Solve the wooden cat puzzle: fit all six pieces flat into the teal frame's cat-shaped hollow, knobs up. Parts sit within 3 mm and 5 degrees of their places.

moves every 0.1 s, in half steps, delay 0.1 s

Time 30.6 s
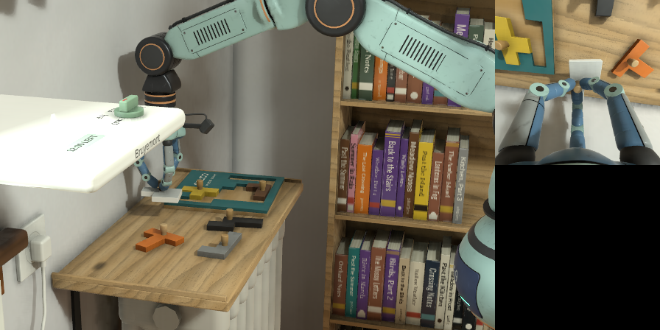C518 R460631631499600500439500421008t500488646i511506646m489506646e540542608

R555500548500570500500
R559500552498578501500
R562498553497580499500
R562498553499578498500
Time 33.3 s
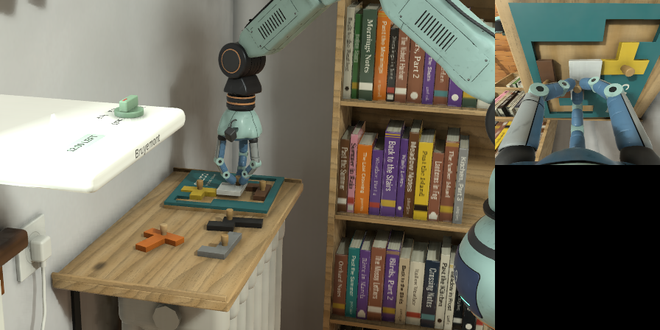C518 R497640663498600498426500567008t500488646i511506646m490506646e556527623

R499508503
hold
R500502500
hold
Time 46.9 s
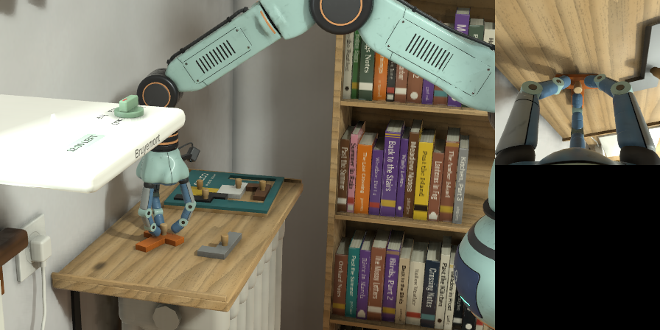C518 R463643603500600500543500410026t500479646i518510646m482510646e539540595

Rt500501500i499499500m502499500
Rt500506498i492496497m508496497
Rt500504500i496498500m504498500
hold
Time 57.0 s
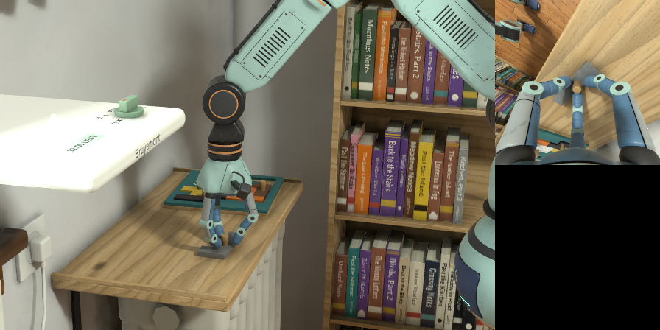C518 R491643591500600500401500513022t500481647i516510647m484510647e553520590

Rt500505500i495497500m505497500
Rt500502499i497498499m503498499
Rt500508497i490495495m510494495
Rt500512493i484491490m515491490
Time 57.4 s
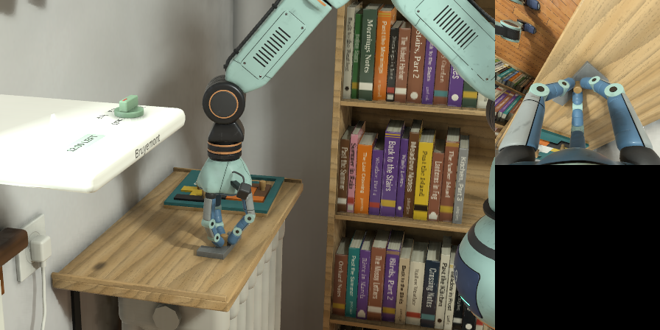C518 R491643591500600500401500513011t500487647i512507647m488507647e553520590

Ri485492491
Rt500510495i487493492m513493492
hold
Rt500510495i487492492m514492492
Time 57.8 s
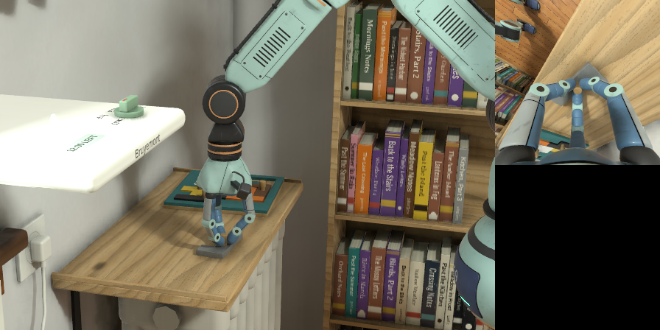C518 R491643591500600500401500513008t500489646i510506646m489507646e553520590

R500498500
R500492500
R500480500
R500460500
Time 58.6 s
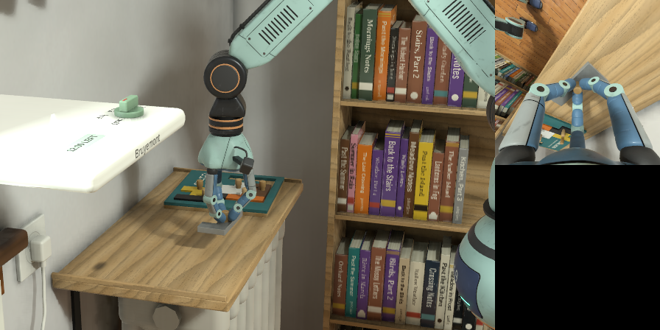C518 R492632593499600500400499509008t500488646i510506646m489506646e559515590

R516494589500452500500
R519498608501442502500
R521500616500436500500
R521500620500434500500
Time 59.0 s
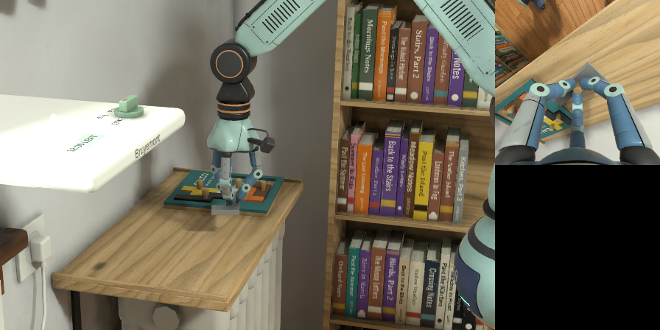C518 R495630613499600500404499472008t500488646i510506646m489507646e561514597

R519502621501434502500
R520500619503434501500
R520500619502434499500
R522502618502434499500
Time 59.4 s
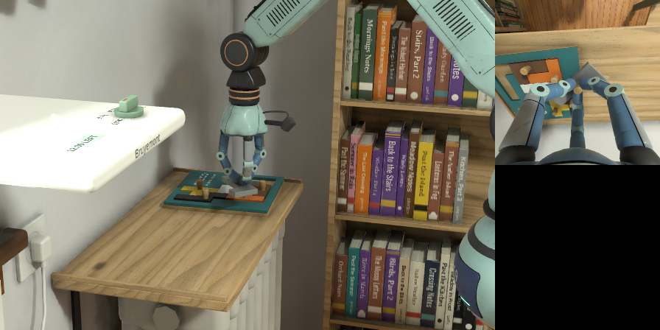C518 R500630640500600499430499429008t500488646i510506646m489507646e562515608

R521500620501434502500
R520500619501434502500
R520502614503436501500
R518504599503444501500
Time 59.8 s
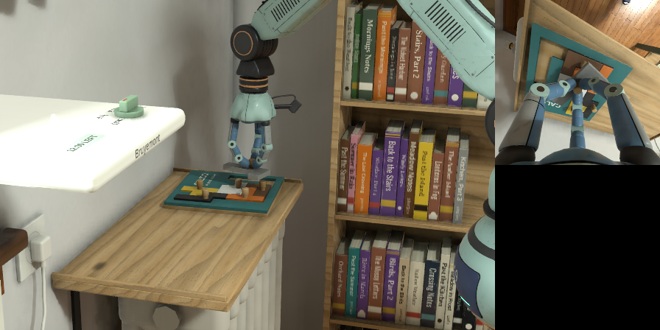C518 R505630666500600499473499404008t500488646i510506646m489507646e562519620

R513506577503456501500
R509520547502474499500
R503534519500490500500
R498530505501496502500
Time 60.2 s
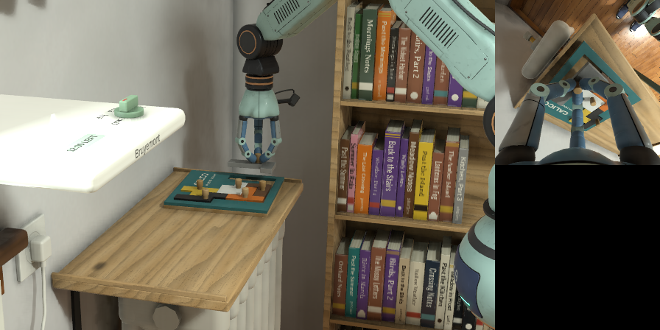C518 R508634680500600499500499400008t500488646i510506646m489507646e562525629

R498518501
R500510500
hold
hold
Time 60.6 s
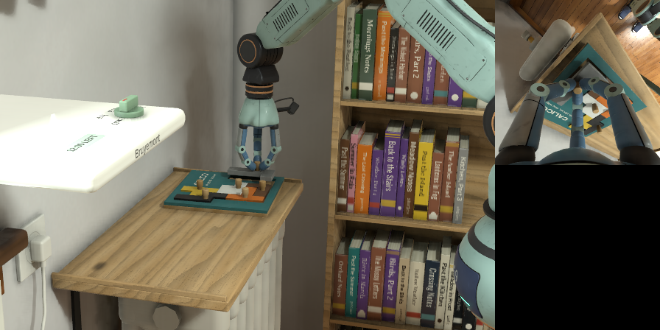C518 R508638681499600500501500400008t500488646i510506646m489507646e560527631

hold
R502500499
R503502501
R503504501
R502508499
R500510500
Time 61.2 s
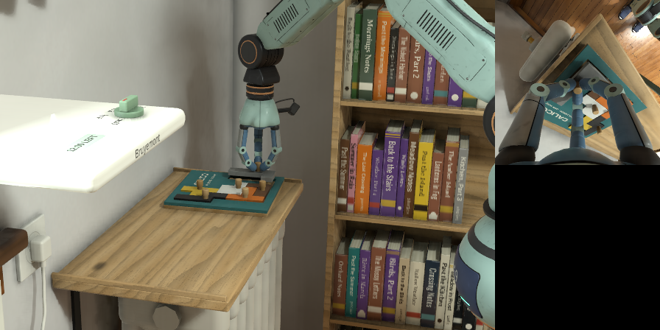C518 R508638681499600500501500400008t500488646i510506646m489507646e561527631

R500510500
R500510500
R500510500
R500508500
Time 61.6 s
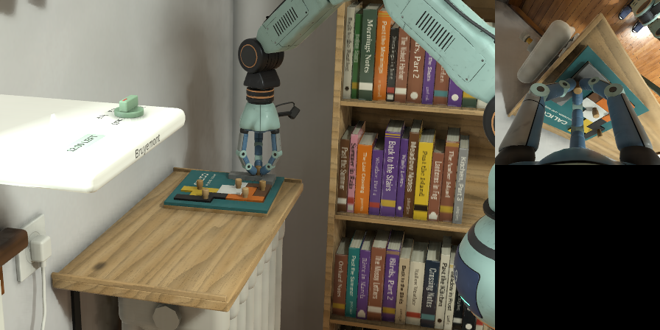C518 R508640681499600500501500400008t500488646i510506646m489507646e560528631

R500506500
hold
hold
Rt500508496i491494494m510495494
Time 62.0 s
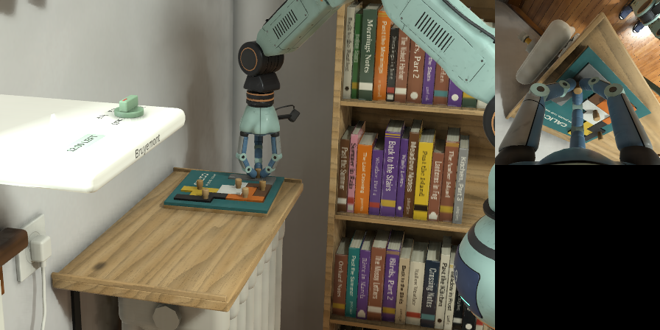C518 R508642681499600500501500400009t500488646i511506646m488507646e560529632

Rt500503499i497498499m504498499
Rt500499500i501501500m499500500
R500502500t500497500i503502500m497501500
Rt500496500m497502500
Ri502501500
Rt500498500i502501500m499501500
Rt500498500
R500498500i502501500m499500500
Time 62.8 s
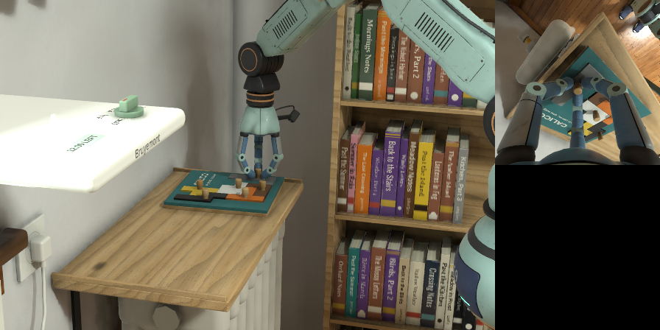C518 R508642681499600500501500400017t500484646i514508646m485509646e559529632

R500492500i502501501
R500484500t500493501i506504501m494503501
R504462495t500485500i513508500m487508500
R512440489t500486500i512507500
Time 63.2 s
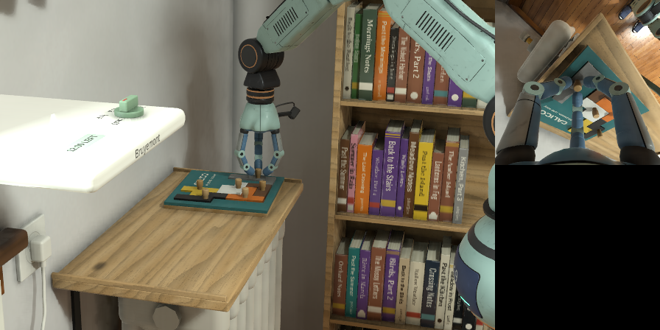C518 R508639681499600500501500400025t500479647i518511647m482510647e560528631

R532424474t500491500
R551416459
R554414458499500498500
R548416463
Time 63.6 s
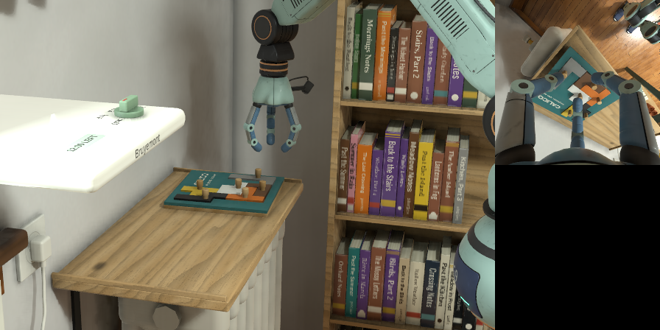C518 R516622674499600500501500400049t500467647i528517646m472516646e568516624

R529422478
R512432489
R503456496
R500476500
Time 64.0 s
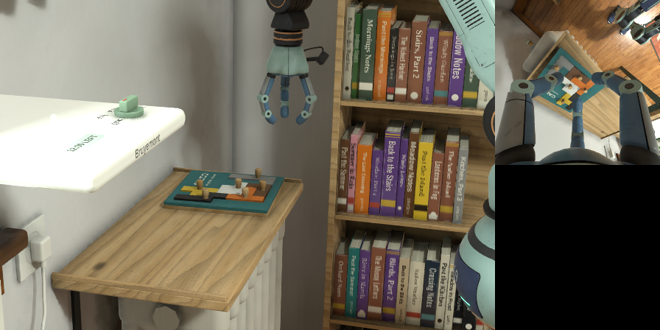C518 R522606670499600500501500400049t500467647i528517646m472517646e578507615

hold
hold
hold
hold
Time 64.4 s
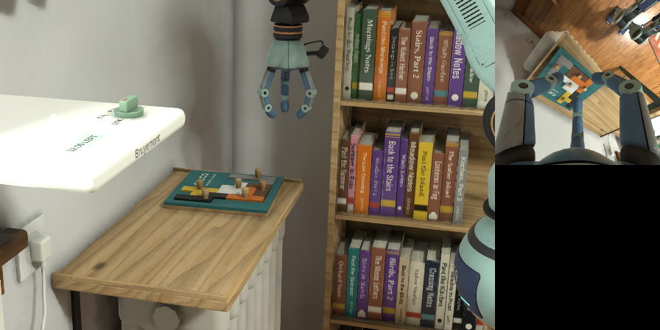C518 R522604670500600500501500400049t500467647i528517646m472517646e579506615

hold
hold
hold
hold
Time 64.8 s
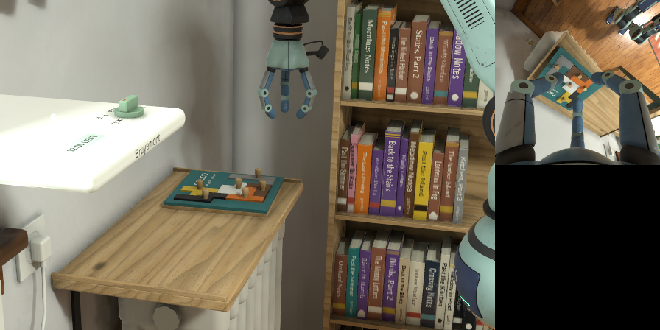C518 R522604670500600500501500400049t500467647i528517646m472517646e579506615

hold
hold
hold
hold
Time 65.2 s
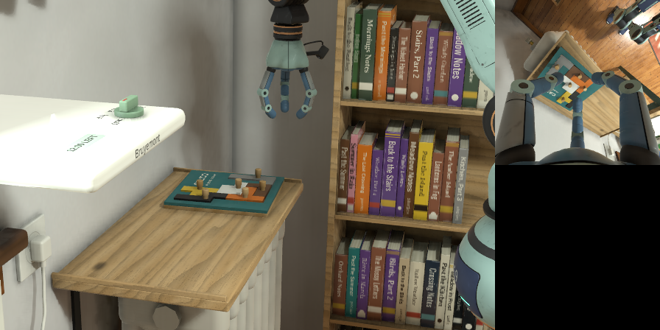C518 R522604670500600500501500400049t500467647i528517646m472517646e579506615

done
